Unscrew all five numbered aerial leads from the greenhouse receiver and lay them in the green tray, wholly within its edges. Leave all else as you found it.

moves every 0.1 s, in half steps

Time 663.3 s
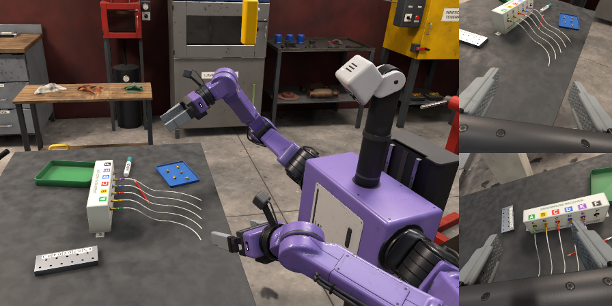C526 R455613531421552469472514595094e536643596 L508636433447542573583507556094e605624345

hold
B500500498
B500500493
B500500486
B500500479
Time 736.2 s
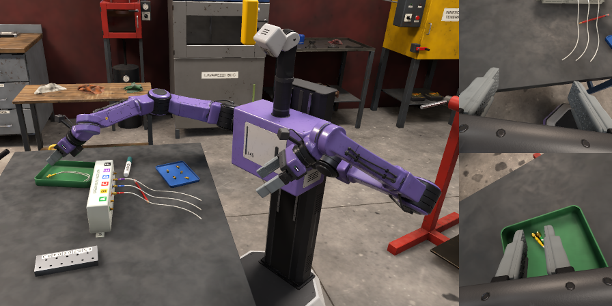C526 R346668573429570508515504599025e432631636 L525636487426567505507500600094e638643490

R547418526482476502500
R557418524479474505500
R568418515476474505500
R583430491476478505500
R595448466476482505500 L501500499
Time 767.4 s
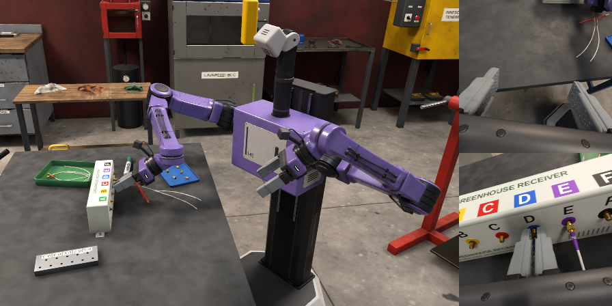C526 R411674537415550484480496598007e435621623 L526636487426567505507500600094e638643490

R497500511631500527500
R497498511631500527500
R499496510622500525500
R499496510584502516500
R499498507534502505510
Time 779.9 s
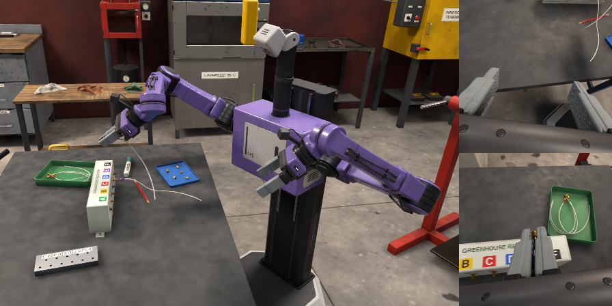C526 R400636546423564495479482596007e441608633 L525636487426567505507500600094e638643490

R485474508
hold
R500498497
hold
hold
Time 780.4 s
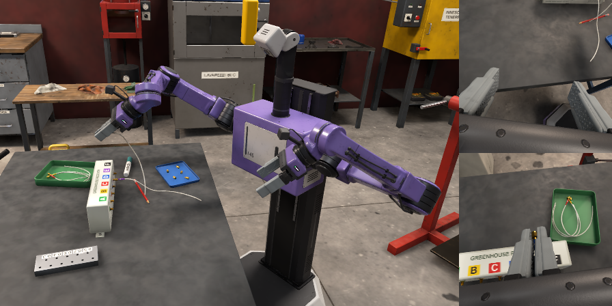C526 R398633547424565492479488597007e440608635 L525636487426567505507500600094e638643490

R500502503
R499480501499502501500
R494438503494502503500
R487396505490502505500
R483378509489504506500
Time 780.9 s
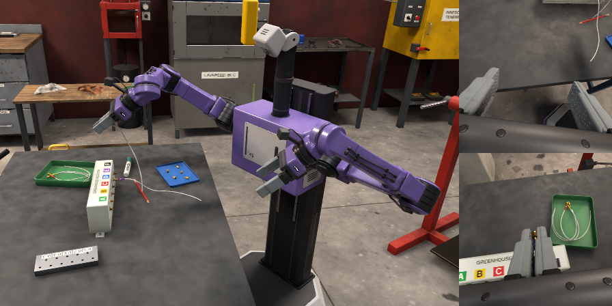C526 R397624547423564491480490598007e442606635 L525636487426567505507500600094e638643490

R476374516487506507500e518472495
R470378524487510507500
R458388532485514508500
R449402540485518508500
R438420551485522508500
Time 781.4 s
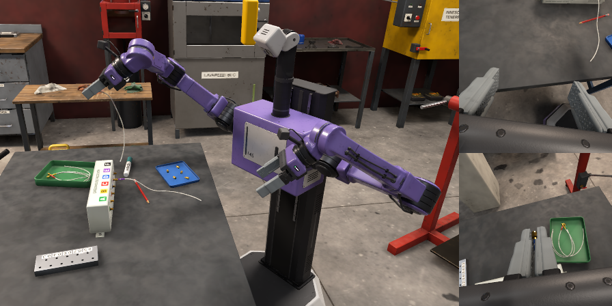C526 R389597553420559491489500599007e446599634 L525636487426567505507500600094e638643490

R427440560485526508500
R416460566483530509500
R407478572482534510500
R400496574482536510500
R397510574480536509500
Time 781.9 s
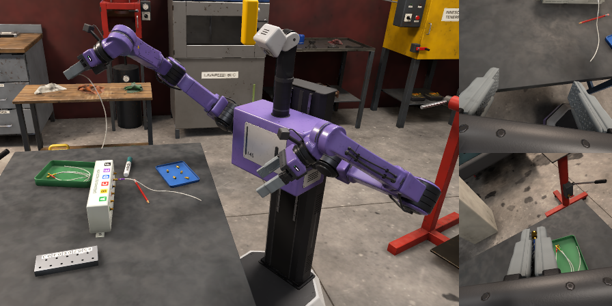C526 R370588568415553503512514598007e446600634 L525636487426567505507500600094e638643490

R396522572480536509500
R397534568481536512500
R400544562482538513500
R401552555481538515500
R408560548482536516500
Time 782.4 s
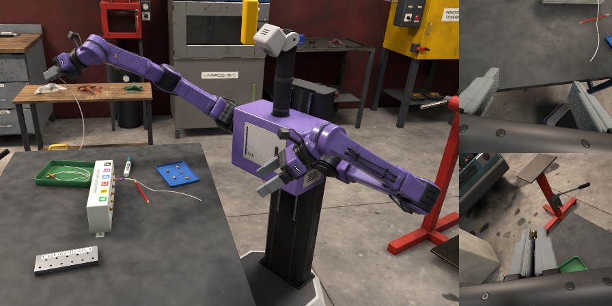C526 R347596583415548520538530587007e442606630 L525636487426567505507500600094e638643490

R416570542483534515500
R430576530488532513500
R447580519489526509500
R468584502494520503500
R491586492497512497500 L500500500
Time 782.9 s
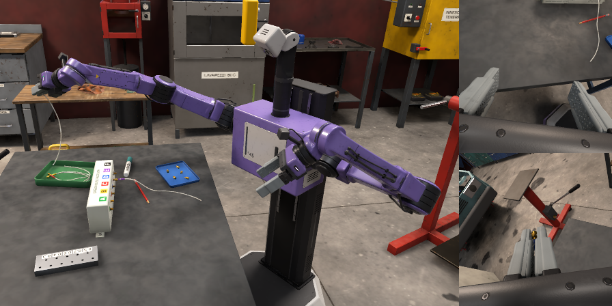C526 R332613590418544535554542573007e438615622 L525636487426567505507500600094e638643490

R514590480503506491500
R530592471505498486500
R539596462507492481500
R541602456508484477500
R538608454509478476500 L501500499
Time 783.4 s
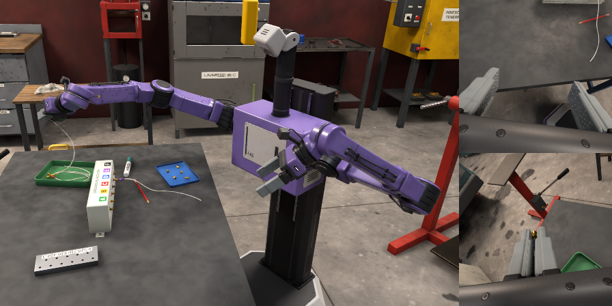C526 R337634583422551536556533576007e436620625 L525636487426567505507500600094e638643490

R529616458511474474500e488538522 L500500500
R517620461511470474500
R505620466509466476500
R498618468511464477500
R494614475512462478500
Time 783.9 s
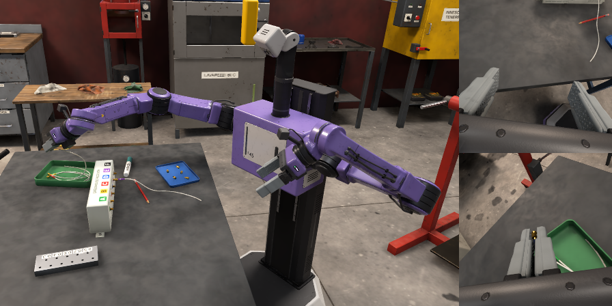C526 R341661574426563523541517590007e433629628 L525636487426567505507500600094e638643490

R494608480516464480500
R498600487519466482500
R503578491518472484500
R504544496511482491500
R503516497504492496515
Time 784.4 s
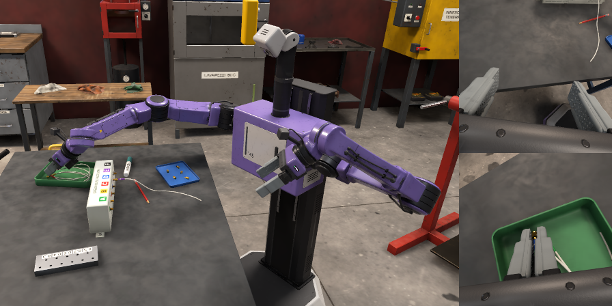C526 R341681571431571514520500598007e432636628 L525636487426567505507500600094e638643490

hold
hold
hold
hold
hold
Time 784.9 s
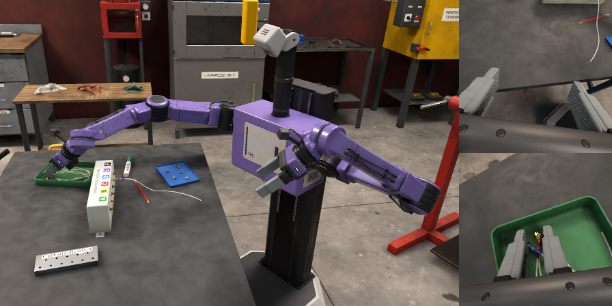C526 R341682571431571514519500598022e432636628 L525636487426567505507500600094e638643490

hold
hold
hold
hold
R500500503
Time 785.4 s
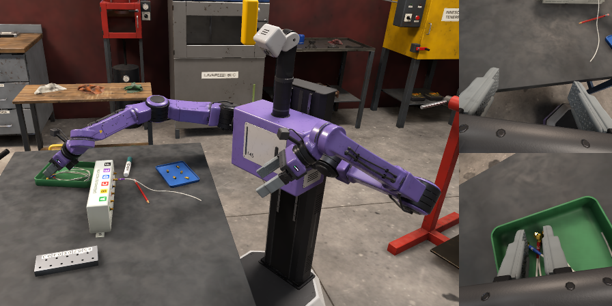C526 R341682571431571514519500598022e432636628 L525636487426567505507500600094e638643490

hold
hold
hold
hold
hold
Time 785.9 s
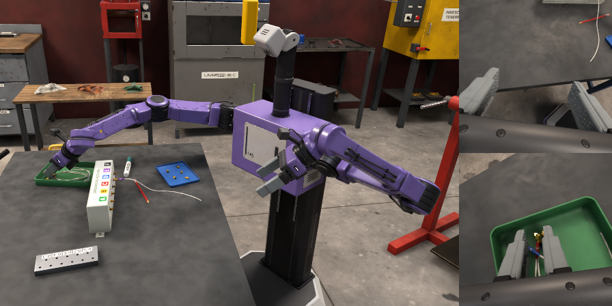C526 R341682571431571514519500598022e432636629 L525636487426567505507500600094e638643490

hold
hold
hold
hold
hold
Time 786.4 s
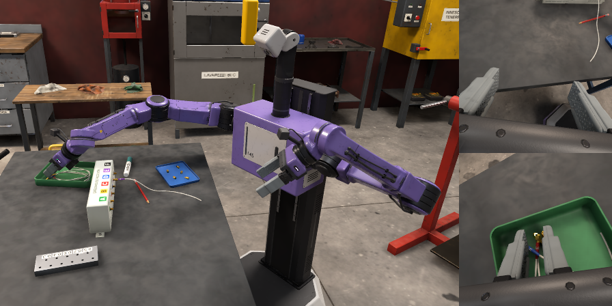C526 R341682571431571514519500598022e432636629 L525636487426567505507500600094e638643490

hold
hold
hold
hold
hold
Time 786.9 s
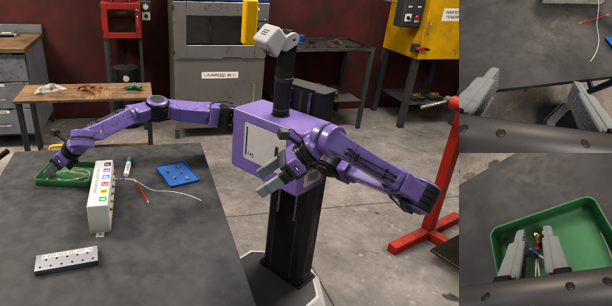C526 R341682571431571514519500598022e432636629 L525636487426567505507500600094e638643490

hold
hold
hold
hold
hold
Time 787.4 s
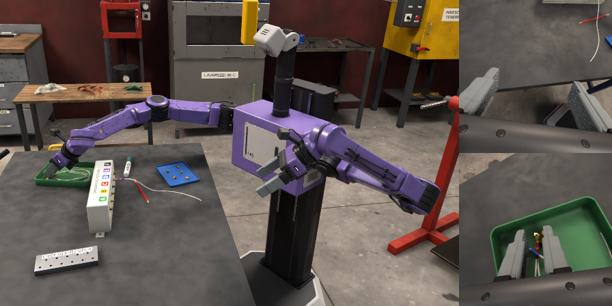C526 R341682571431571514519500598022e432636629 L525636487426567505507500600094e638643490

hold
hold
hold
hold
hold
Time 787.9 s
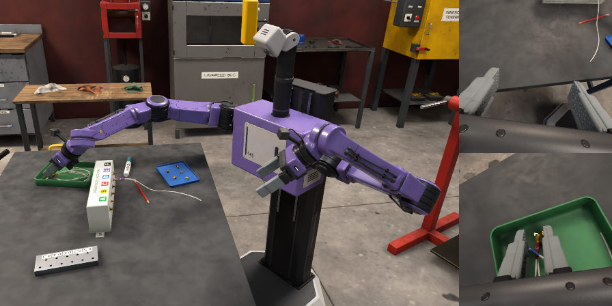C526 R341682571431571514519500598022e432636629 L525636487426567505507500600094e638643490

hold
hold
hold
hold
hold
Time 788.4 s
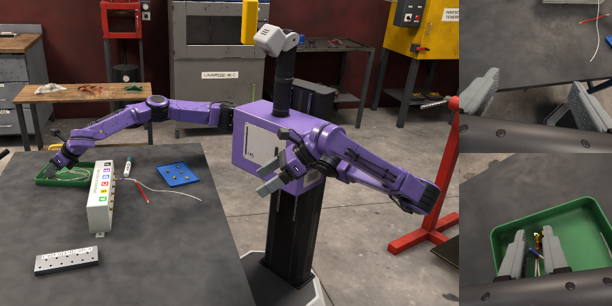C526 R341682571431571514519500598022e432636629 L525636487426567505507500600094e638643490

hold
hold
hold
hold
R508468500
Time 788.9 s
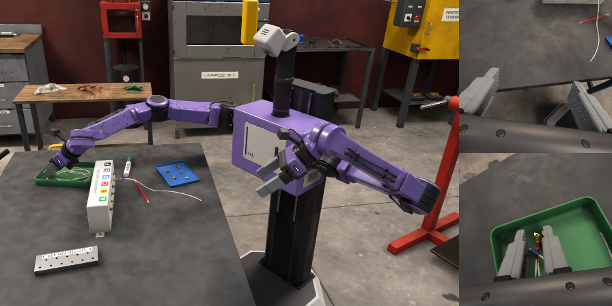C526 R341681571431571514519500598022e432636629 L525636487426567505507500600094e638643490

R517438500500500500503
R527416509500498503500
R534416519502494507500
R539416529502490510500
R543416533500488511500
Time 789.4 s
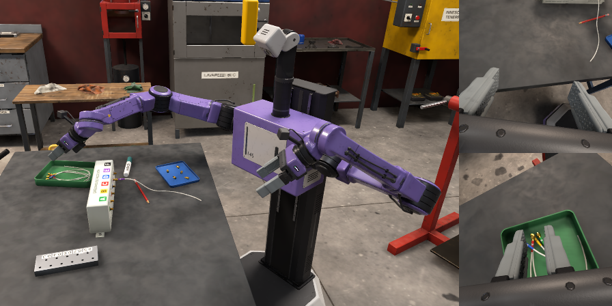C526 R348663574427567511515500599025e433629637 L525636487426567505507500600094e638643490

R552416535500488511500
R562416531499488513500
R578426516493488513500
R596442500483488512500e518510569
R608468481476488511500
